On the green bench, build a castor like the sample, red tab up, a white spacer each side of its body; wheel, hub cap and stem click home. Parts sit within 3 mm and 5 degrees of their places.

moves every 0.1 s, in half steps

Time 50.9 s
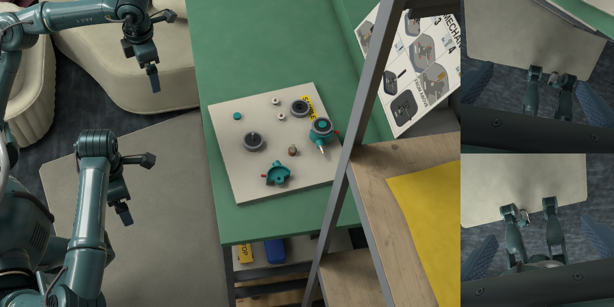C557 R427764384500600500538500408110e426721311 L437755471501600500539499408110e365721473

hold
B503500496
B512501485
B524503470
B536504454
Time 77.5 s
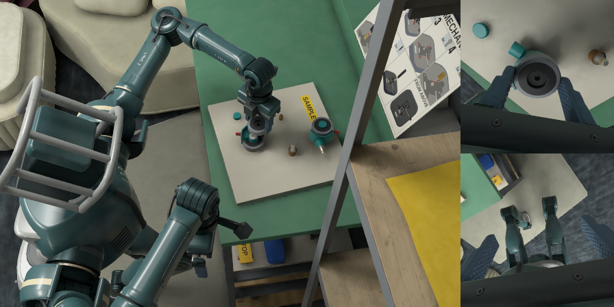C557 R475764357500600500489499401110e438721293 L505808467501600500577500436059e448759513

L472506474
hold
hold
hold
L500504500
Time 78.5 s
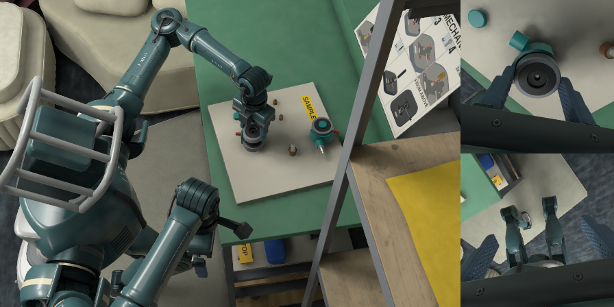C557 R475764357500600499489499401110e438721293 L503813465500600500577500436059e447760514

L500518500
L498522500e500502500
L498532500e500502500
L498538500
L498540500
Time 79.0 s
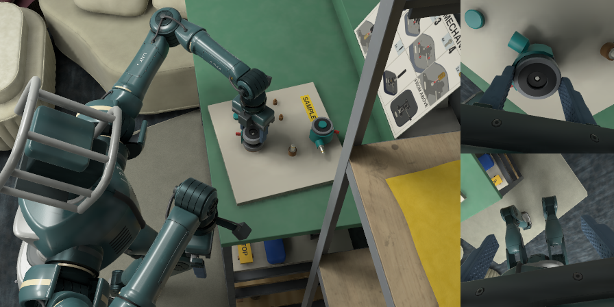C557 R475764356500600500489500401110e438721293 L503815465502600500577499436059e447760514

hold
hold
L500516500
L500502500
L500498500
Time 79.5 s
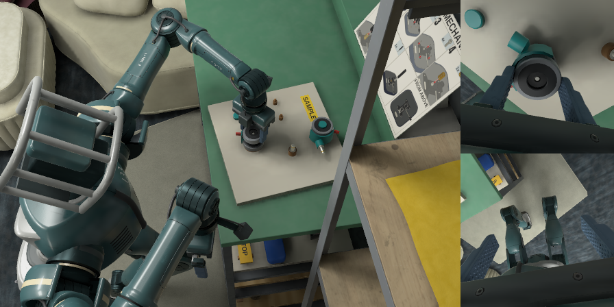C557 R475764357500600499489499401110e438722293 L503815465500600500577500436059e447760514

L500498500500500500510
L500498500500500500500
hold
L500500500
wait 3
L500478500
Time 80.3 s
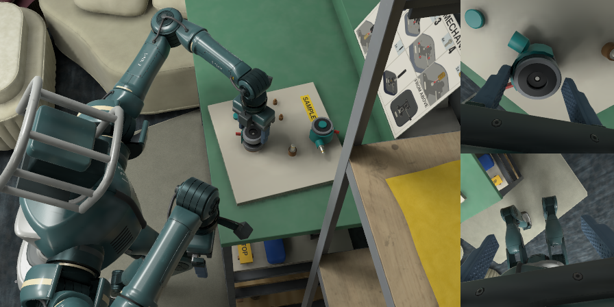C557 R475764357500600499489499401110e438721293 L503815465500600500577500436069e447760514

L498458504
L488452523
L476464546500500500469
L466484569
L463506580
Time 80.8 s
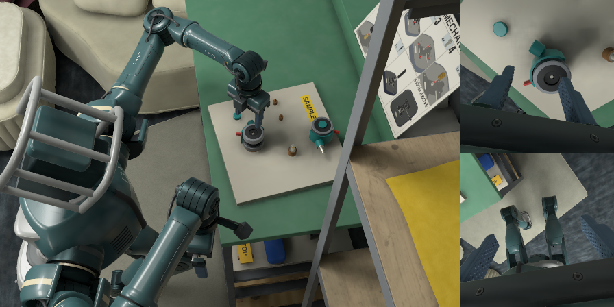C557 R475764357500600500489500401110e438721293 L499806473501600500577499436055e440763518

L463530580
L466544571
L474550550
L486546527
L495530510
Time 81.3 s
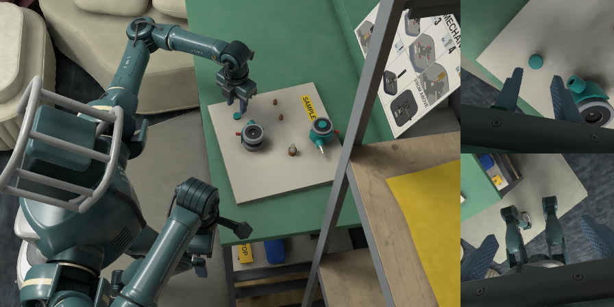C557 R475764357500600500489500401110e438721293 L491816489500600500577500436038e426776523

hold
hold
hold
L502524502
L502546502
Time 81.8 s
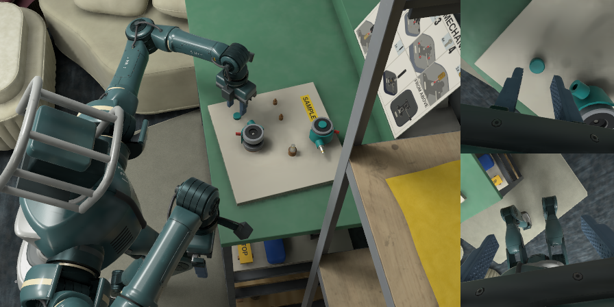C557 R475764356500600500489500401110e438721293 L491819489500600500577500436038e426777523

L500548502
L500532500
hold
L500504500
hold
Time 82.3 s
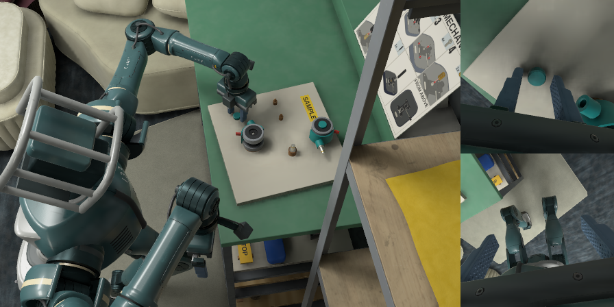C557 R475764357500600499489499401110e438721293 L491826489500600500577500436038e425778523

L500500500500500500474
hold
hold
hold
hold
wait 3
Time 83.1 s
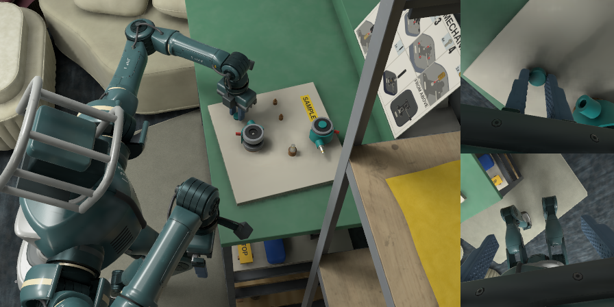C557 R475764357500600499489499401110e438721293 L491826489500600500577500436022e425778523

L500482500
L500460498
L505438490
L512430477
L522432454
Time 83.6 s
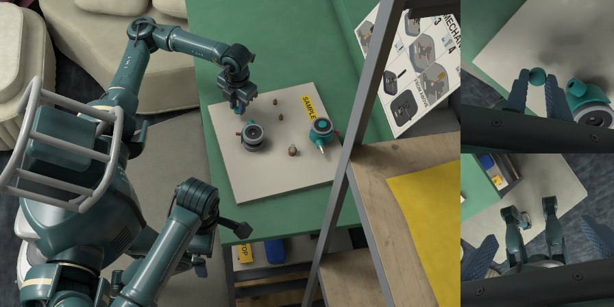C557 R475764357500600499489499401110e438721293 L492815487500600500577500436022e428775522

L530444433
L537464418e570438472
L539482416e569440466
L534496429
L523508448
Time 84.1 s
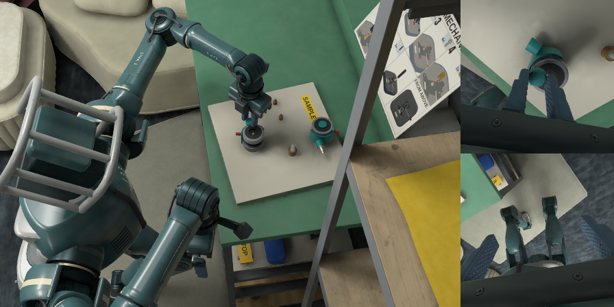C557 R475764356500600499489499401110e438721293 L501806468500600501577500436022e445761515

L514508473
L505504492
hold
hold
hold
L500506500
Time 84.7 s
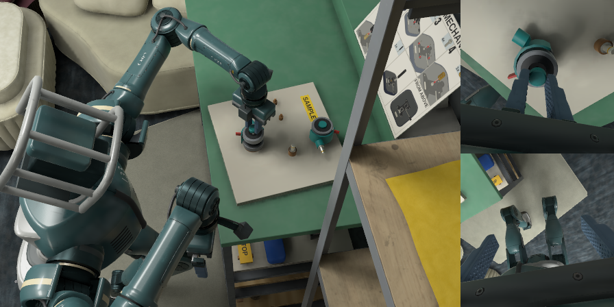C557 R475764357500600499489499401110e438721293 L503808465500600500577500436022e447760514

L498512500
L498518502
L500522502
L500524500
L500522500
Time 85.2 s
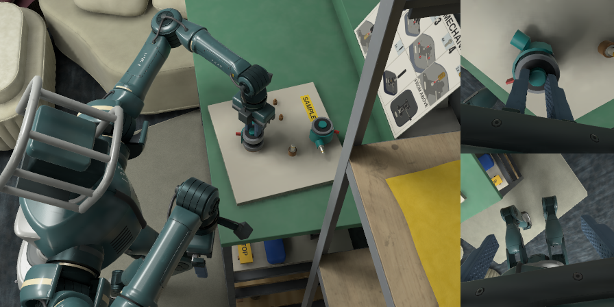C557 R475764357500600500489500401110e438721293 L503812465500600500577500436022e447761514

L500526500
L500534500
L498534500
L498532500
hold
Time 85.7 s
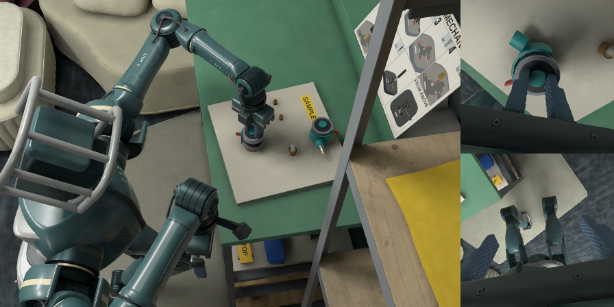C557 R475764356500600500489500401110e439721293 L503812465502600500577499436022e447761514

hold
L498514500
L498502500
L498498500
L500498500500500500510
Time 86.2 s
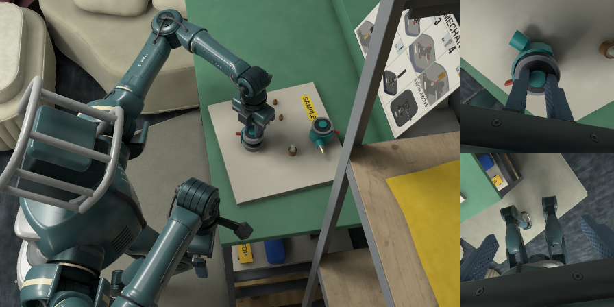C557 R475764357500600499489499401110e438722293 L503812465501600500577500436024e447762514

L500498500500500500509
hold
L500500500
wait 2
L500480500
L504460498504498498500
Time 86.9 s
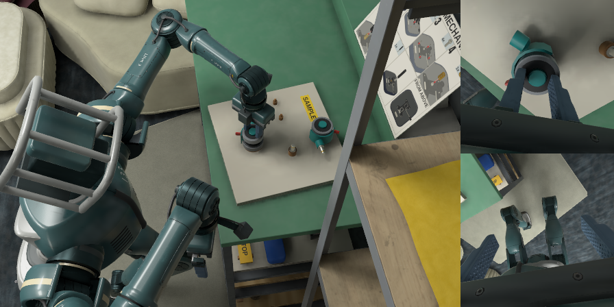C557 R475764357500600499489499401110e438721293 L503811465500600500577500436031e447761514

L529464489517490486500e524464478
L554482479534482475495e550448455
L574502473547476468500
L582512471555472465500
L580520469555472467500
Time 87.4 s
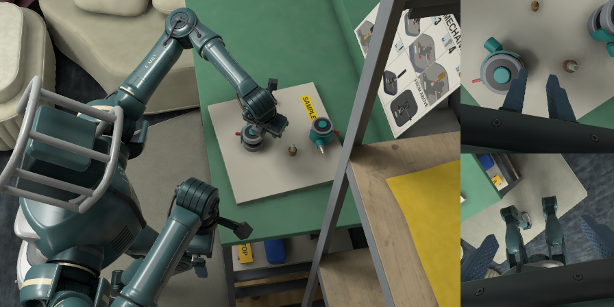C557 R475764357500600499489499401110e438721293 L517807460518593532586501450026e461750501

L574524469556474471500
L558524477546478478500
L541522484537484483500
L522514494519490490500
hold
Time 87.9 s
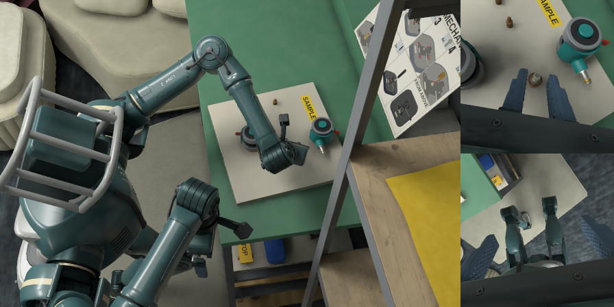C557 R475764356500600499489499401110e438721293 L530812454524571566594500466026e479748477

L500500502500500500500
L498500500
hold
hold
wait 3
L503518508
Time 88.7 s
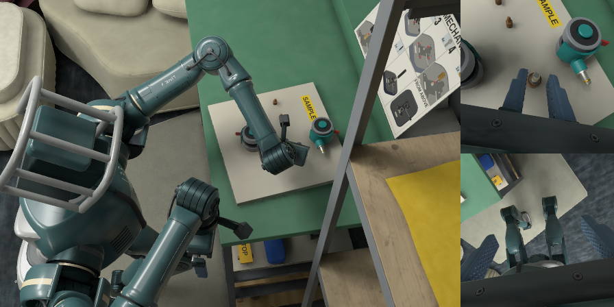C557 R475764357500600499489499401110e438721293 L530812454524571566594500466026e479748477

L507534515
L508534517
L505524512e502504500
L503518508
L503516506
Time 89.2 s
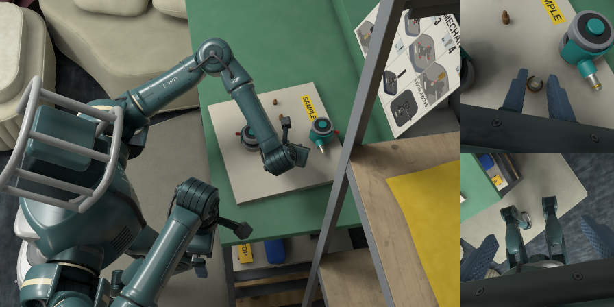C557 R475764357500600499489500401110e438721293 L531819458524571566594500466026e479751477

L501512506
hold
hold
L500500498500500500474
hold
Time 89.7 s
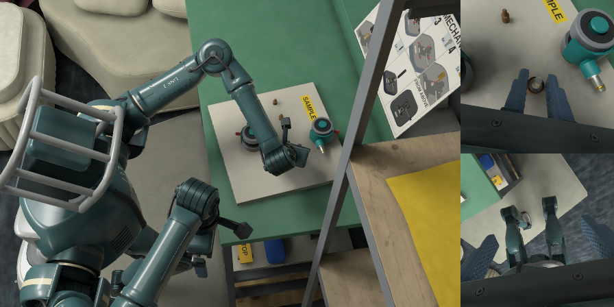C557 R475764357500600499489499401110e438721293 L531821458524571566594500466019e480751478

hold
hold
hold
hold
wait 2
L500474500
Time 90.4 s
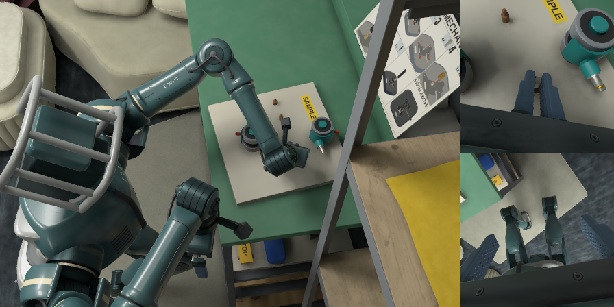C557 R475764357500600499489499401110e438721293 L531820458524571566594500466009e480751478

L498448502496498500500
L487432509478488506500
L472434523457474514500
L453446540441466515500
L439462556435464512500
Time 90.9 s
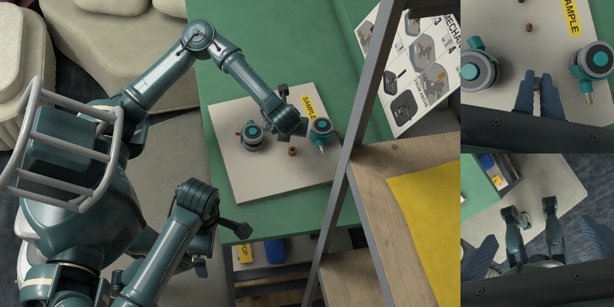C557 R475764356500600500489500401110e438721293 L524805464508590543599499484009e470748490

L431480564432462508500
L432494566432462504500
L432506566434462500500
L431514564433462496500
L435524560433462490500
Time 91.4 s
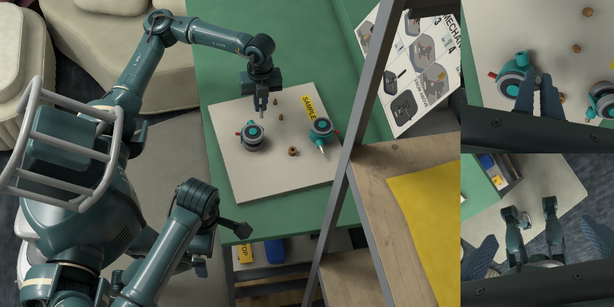C557 R475764357500600500489500401110e438721293 L506805481504599484598499518009e441764517

L439536556432464486500
L446552545436464482500e355614523
L456564530440464479500e365614500
L473564510450470480500
L490552495460476481500
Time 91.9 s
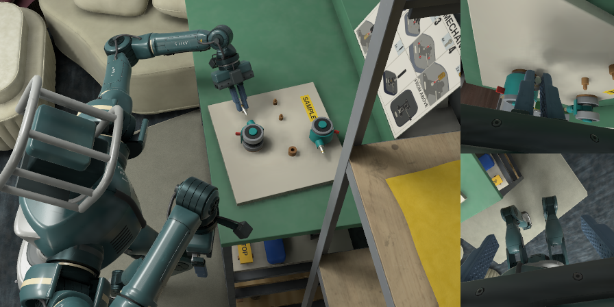C557 R475764357500600499489499401110e438721293 L495819488531575442589500546009e408792522

L497532492479486490500
L500512496
hold
hold
L503500494498502498500
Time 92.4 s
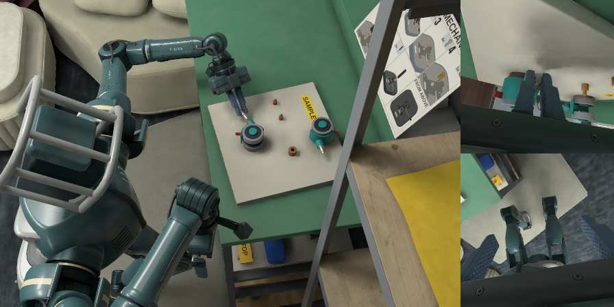C557 R475764357500600499489499401110e438721293 L495822488535571439587500550009e402796521

L509498485496502498500
L510498481
L510498481
L511500483
L511500483
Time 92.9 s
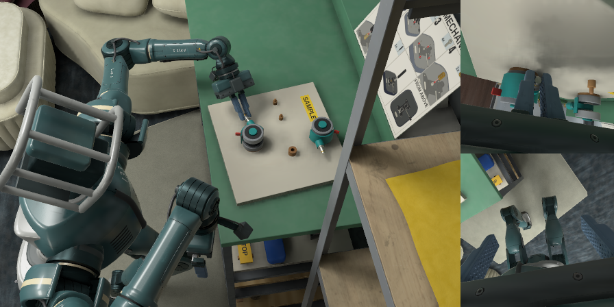C557 R475764357500600499489499401110e438721293 L498822483535569437587500549009e405794521

L507500487
L503500492
hold
L500500500500500500513
hold
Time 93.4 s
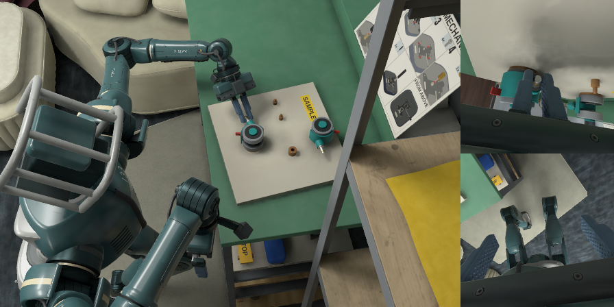C557 R475764357500600499489499401110e438721293 L499822481535569437587500549017e406793522

hold
hold
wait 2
L490478521
L479456538502504500500
L480454528514526505500e531480507
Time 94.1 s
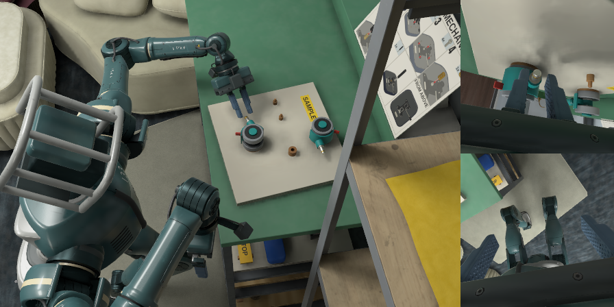C557 R475764357500600499489499401110e438721293 L497818485535570437587500549022e404794521

L490468505527550512540e571450514
L503476490537564513540
L507480485541566508540
L511484483540566502540
L515484483540566498540
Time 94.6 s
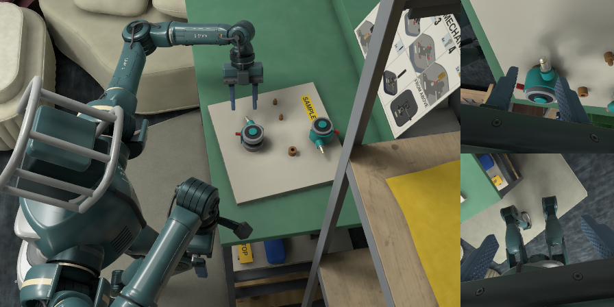C557 R475764357500600499489499401110e438721293 L497811484500589454600499498054e425777523

L517486482540566494539
L520486480539564489500
L522488480537564485500
L524490482532562481500e538460481
L523496484526554482500
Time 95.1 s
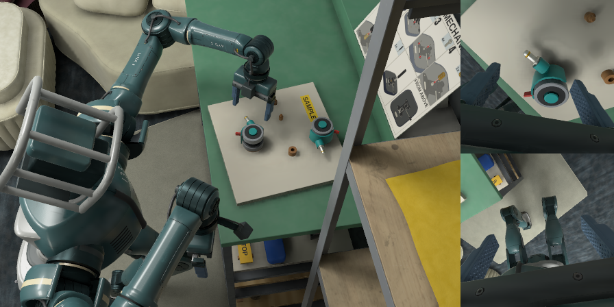C557 R475764357500600499489499401110e438721293 L502808479493599490582500443093e440764518

L517500488521542482500
L509504493511524489500
hold
hold
hold
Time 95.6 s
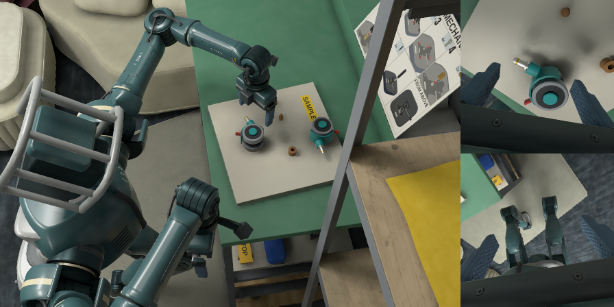C557 R475764357500600499489499401110e438721293 L505808477500600500569500428093e442762517

L498528502
L498556502
L498566502
L498556502
L500538500
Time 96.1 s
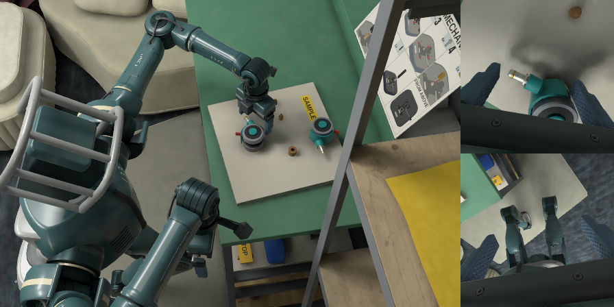C557 R475764357500600499489499401110e438721293 L504820478500600500570500428093e441766518

L500522500500500500466
L502508498
L504502496
hold
hold
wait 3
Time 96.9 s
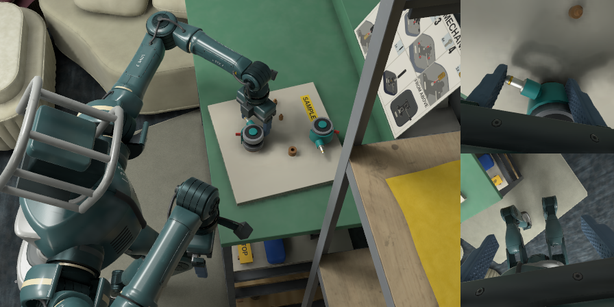C557 R475764357500600499489499401110e438721293 L505822477500600501569500428077e442766517

L500500500498500500515
hold
hold
hold
hold
hold
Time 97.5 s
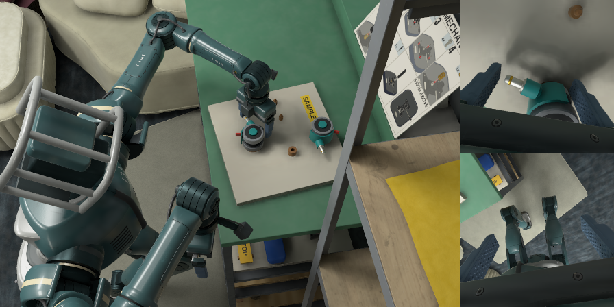C557 R475764357500600499489499401110e438721293 L505822477500600500569500428092e442766517

L500476500
L500450500
L502424500
L502412500e503472494
L500404500e507464489
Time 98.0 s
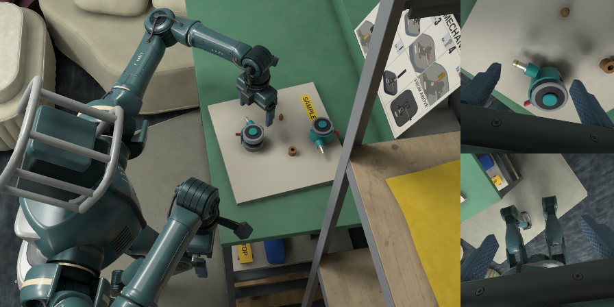C557 R475764357500600499489499401110e438721293 L505806477500600499569499428092e442763517

L500406500502500500500
L500428500
L500454500
L500478500
hold
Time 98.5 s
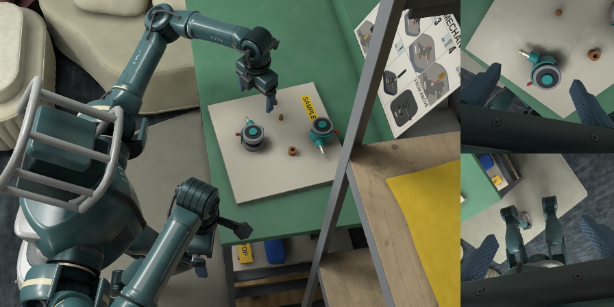C557 R475764357500600499489499401110e438721293 L505792477500600500569500428092e444757515

hold
hold
hold
hold
hold
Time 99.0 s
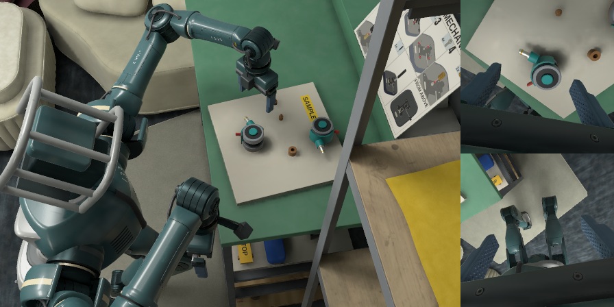C557 R475764357500600499489499401110e438721293 L505792477500600500569500428092e444757515

hold
hold
hold
hold
hold
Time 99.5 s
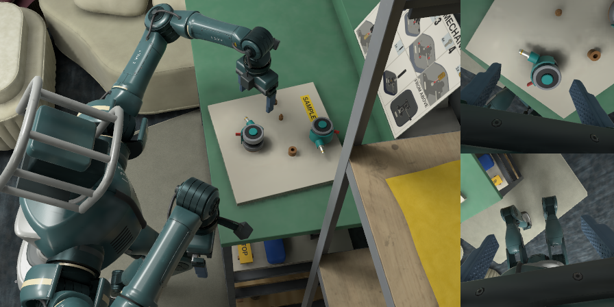C557 R475764357500600499489499401110e438721293 L505792477500600500569500428092e444757515

done
